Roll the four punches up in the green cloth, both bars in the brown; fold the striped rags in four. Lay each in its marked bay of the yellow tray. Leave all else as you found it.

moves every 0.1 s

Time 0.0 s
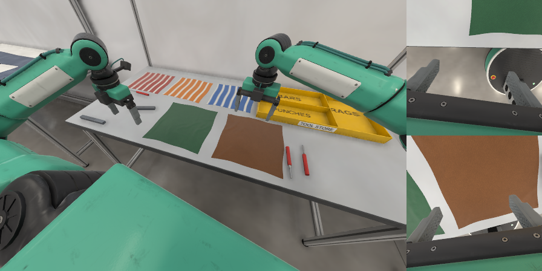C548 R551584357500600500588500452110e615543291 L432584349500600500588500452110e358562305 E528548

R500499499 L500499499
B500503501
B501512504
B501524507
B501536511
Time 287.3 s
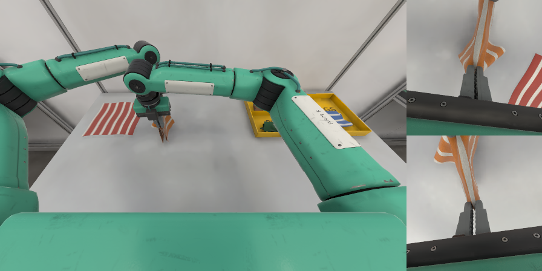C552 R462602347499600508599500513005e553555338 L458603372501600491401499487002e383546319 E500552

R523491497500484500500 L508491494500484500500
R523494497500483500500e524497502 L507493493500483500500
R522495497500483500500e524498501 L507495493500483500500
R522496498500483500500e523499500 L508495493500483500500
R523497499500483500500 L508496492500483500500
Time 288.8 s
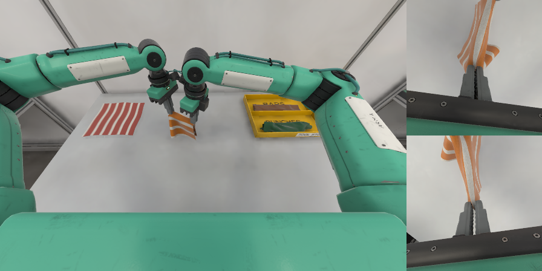C552 R496597348492600504545500589005e590555336 L471597358507600496456500410002e383542319 E500552

R518497502500483499500 L512497488499483500500
R518497502500483500500 L512497488500484500500
R517496503500483500500 L513496488500484500500
R516496503500484500500 L514496488500483500500
R516497503500484500500 L514496488500483500500
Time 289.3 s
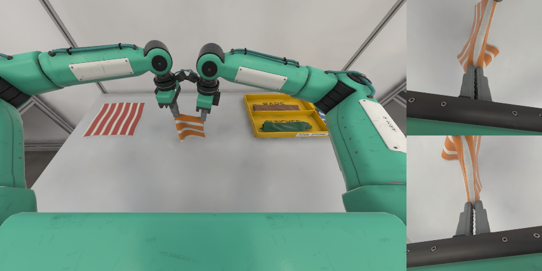C552 R505595350491600501514500599005e598556333 L478596352508600499487500401002e385540320 E500552

R516497503500483500500e513499495 L514496487500483500500e508493504
R515497503500484500500e512498496 L514497488500484500500e508493504
R511497502500488500500 L511497490500488500500e508496504
R507498501500492500500 L507498493500492500500e505499503
L504499496500496499500e502498501
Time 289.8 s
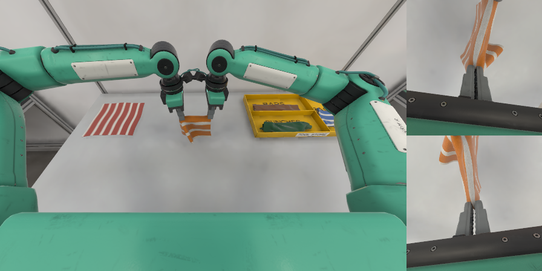C552 R511594352491600499490500600005e604555331 L483595348508600501510500400002e389537322 E500552

R501499499 Le502501501
hold
hold
R500499499500499500500
hold
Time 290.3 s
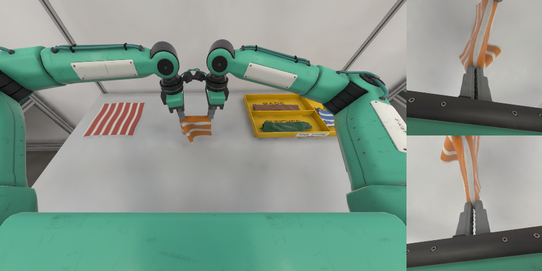C552 R511594352491600499490500599005e604555331 L484595348509600501510500401002e389537322 E500552

hold
L500499499
hold
hold
hold
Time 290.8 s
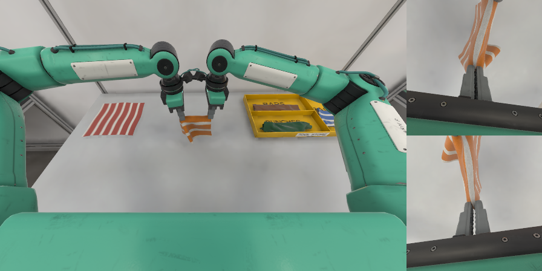C552 R511594352491600499490500599005e604555331 L483595348509600501510500401002e389537322 E500552

hold
hold
hold
hold
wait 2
B500496499
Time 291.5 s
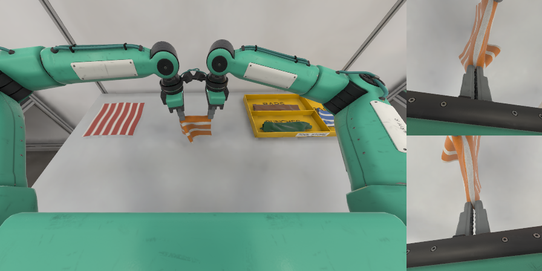C552 R511594352491600499490500599005e604555331 L484595348509600501510500401002e389537322 E500552

B501488498
B502480497
B502472496
B502465495
B503458494
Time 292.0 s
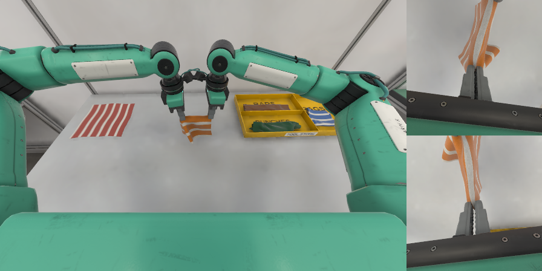C552 R511594352491600499490500599005e602555331 L484595348509600501510500401002e387537322 E500552

B504452493
B504447492
B504442491
B504438490
B505435490
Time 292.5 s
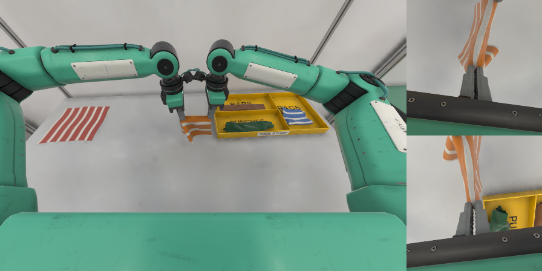C552 R511594352491600499490500599005e600555331 L484595348509600501510500401002e385537321 E500552

B505432489
B505431489
B505430489
B505430490
B504432490
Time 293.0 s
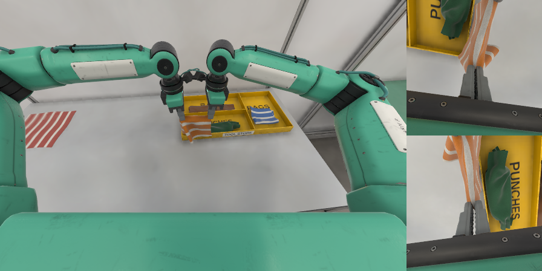C552 R511594352491600499490500599005e600555331 L483595347509600501510500401002e384537321 E500552

B504435490
B505438490
B504441491
B504446492
B504452492
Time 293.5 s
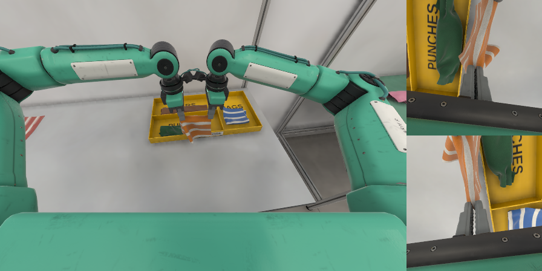C552 R511594352491600499490500599005e600555331 L483595348508600501510500401002e385537321 E500552

B503458493
B502465495
B502472496
B502479497
B501487498
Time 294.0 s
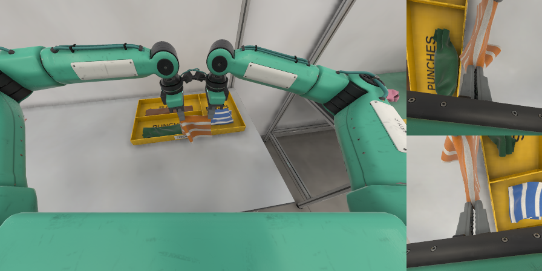C552 R511594352491600499490500599005e603555331 L483595348508600501510500401002e387537322 E500552

hold
hold
hold
hold
hold
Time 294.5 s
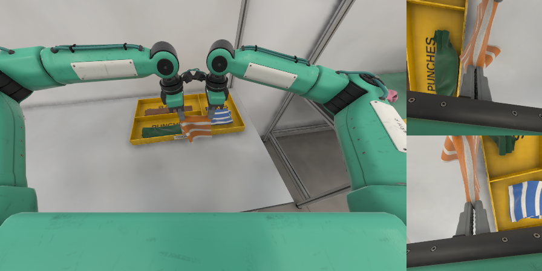C552 R511594352491600499490500599005e604555331 L484595348509600501510500401002e389537322 E500552

hold
hold
hold
hold
hold
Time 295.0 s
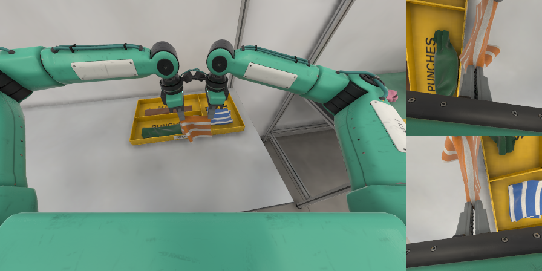C552 R511594352491600499490500599005e604555331 L483595348509600501510500401002e389537322 E500552

hold
hold
hold
hold
hold
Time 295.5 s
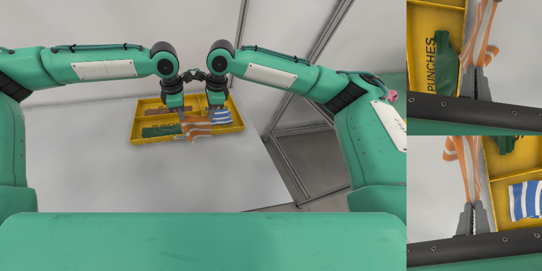C552 R511594352491600499490500599005e604555331 L483595348509600501510500401002e389537322 E500552

hold
hold
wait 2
R502499502 L502499502
R505499506501500500500 L505499506501500500500
R509499511502500500500 L509499511502500500500
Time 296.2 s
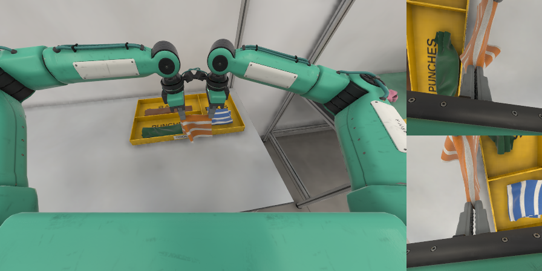C552 R512594353491600499490500599005e605555331 L485595349509600501510500401002e390537323 E500552

R513500516502500500500 L512499515502499500500
R516500520502499501500 L515499519502499500500
R517499523503499501500 L518499522503499501500
R518499525503499500500 L519499523504499501500
R518499525503499500500 L518499523504499500500
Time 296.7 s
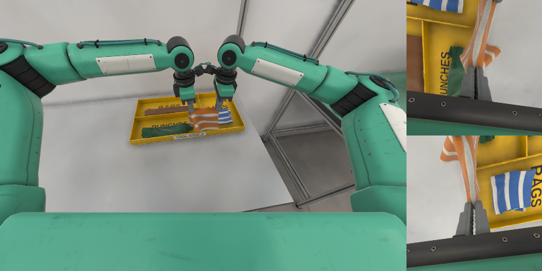C552 R519594363490599503488496599005e610556328 L492595359508600505511504401002e400537328 E500552

R518499524504499500500 L517499523503499500500e522498509
R518499524504499500500 L518499523503499500500
R517499525503499501500 L518498524504499500500
R516499526503499501500 L517499524504499500500
R515500527504500500500e502498499 L515499525505499501500
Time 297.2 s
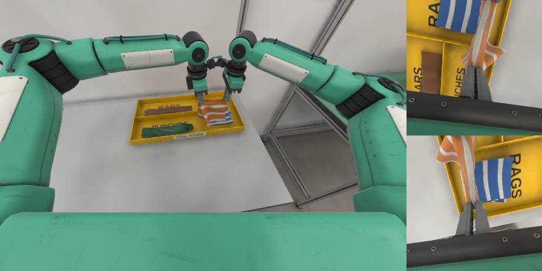C552 R530594379489599509486490599005e613556326 L503595374507599511513510401002e412537332 E500552

R513500527505500500500 L512500526505499501500
R510499528506499501500 L510499528506500500500
R508499529507500501500 L507500529507500500500e517500504
R504500530508500501500 L504500529507499501500
R501500530508500501500 L501499530508499501500
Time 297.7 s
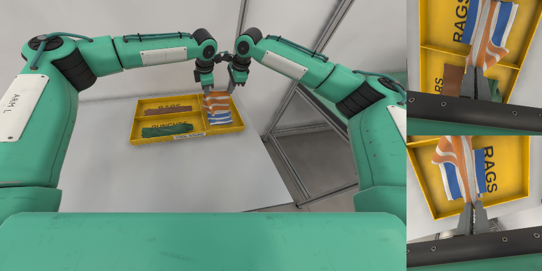C552 R535595396488597519486479597005e613556327 L508595390506597522514521403002e422536335 E500552

R499501530508500501500 L499500530509500501500
R497501530509500501500 L497501530509500501500
R496500531509500501500 L497501530509500502500
R496500530509500501500e488500506 L497500530509500501500e511502502
R497501527508500501500 L497500527508500501500
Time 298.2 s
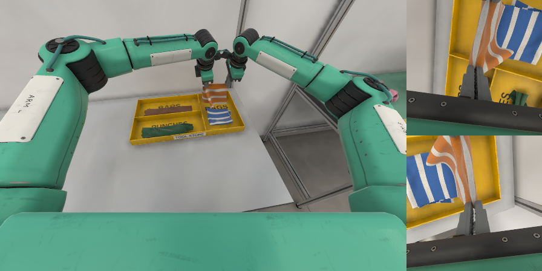C552 R535596413486593534486464592005e607557329 L508597407503593537513536408002e427538336 E500552

R498501524508500501500 L497501524508500501500
R497502520507500501500 L497502520507500501500
R498503516506500501500 L498504515505500501500
R498506510505500501500 L498507510505500501500
R499510506505500501500 L499510506505500500500
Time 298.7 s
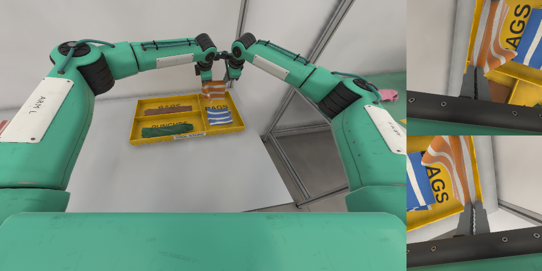C552 R534598423485589543487455588005e604560330 L507598417502589546513545412002e430540337 E500552

R499510503504500501500 L499510504504500500500
R499508501 L499509502
R499504500501500500500 L499504499501500500500
hold
L499499499
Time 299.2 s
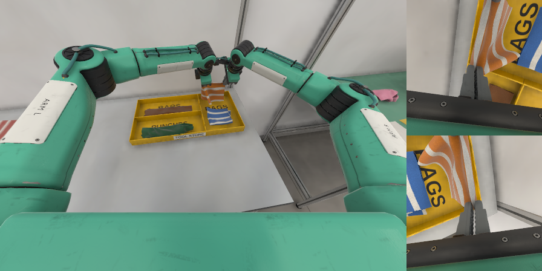C552 R534603425484586547487450586005e605562330 L507603419502586550512550414002e430542337 E500552

hold
hold
hold
R499499499
R498499499
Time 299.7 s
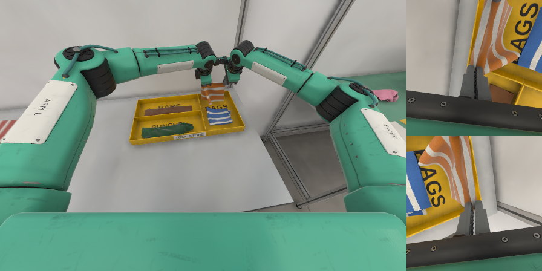C552 R534603425484586548487450586005e605562330 L507603419502587550512550414002e430543337 E500552

hold
hold
hold
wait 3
R498499503 L498500503
R497500508499500500500 L496501508
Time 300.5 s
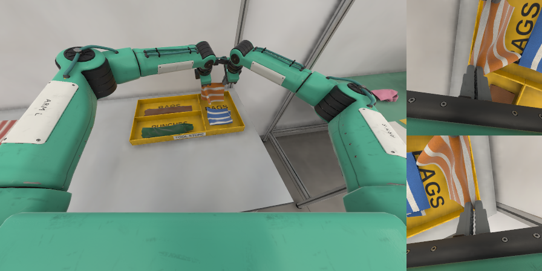C552 R533603427484587547487451586005e604562331 L506603421502587550512549414002e430543337 E500552

R495501511 L495501512499499500500
R495502512499500499500 L495502512498499500500
R496505509 L496504509
R497507505499500500500 L497507505
R498508500 L498508500500500500500e505505501
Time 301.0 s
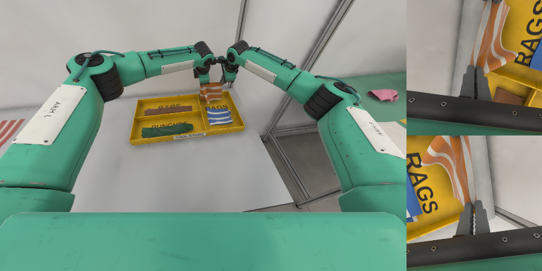C552 R531606432484588545487453587005e597563333 L505607426501588548513547413002e434546338 E500552

R500508497 L499509497e503503500
R501509495 L500508495
R501508494 L501509494
R502507493 L502508493
R504506492 L504506492
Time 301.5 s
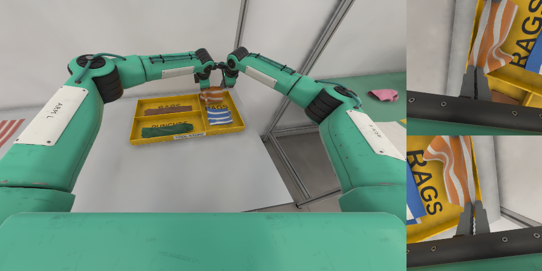C552 R532611429484588545487453587005e599566332 L505612424501588548513547413002e433547338 E500552

R505504491e507501497 L505504491
R506502491 L506502490
R507500491 L506500491
R507501490 L507500491
R507500490 L507500491
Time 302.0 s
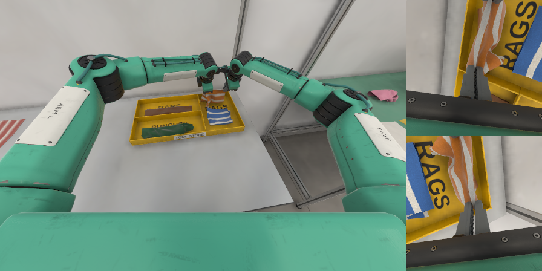C552 R536613425484588545487453587005e605567330 L509613419501588548513547413002e433548338 E500552

R507499491 L507500491
R507499491 L507499490
R506499491 L507499490
R506499491 L506499492
R505499492 L505500493
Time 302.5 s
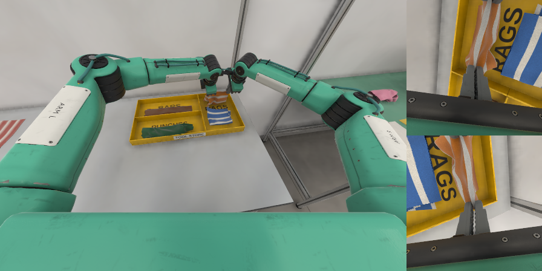C552 R540613420484588545487453587005e610567327 L513614415501588548513547413002e435547338 E500552

R503500495 L502499495
L500499497
hold
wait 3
L498499499
hold
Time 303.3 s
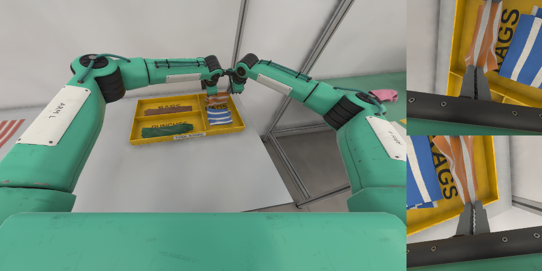C552 R540613420484588545487453587005e612567326 L513614414501588548513547413002e435547338 E500552

hold
hold
R500499494 L500499495
R500500490 L500500490
R501500487 L500500487
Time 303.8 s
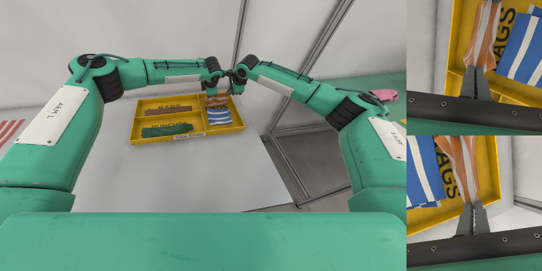C552 R540613417484588545487453587005e613567325 L513614411501588548513548413002e434547338 E500552

R501500486 L500500487
R501501487 L501501487
R500501487 L501501486e500497500
R501501486 L501501486
R501501486e507498496 L501501486
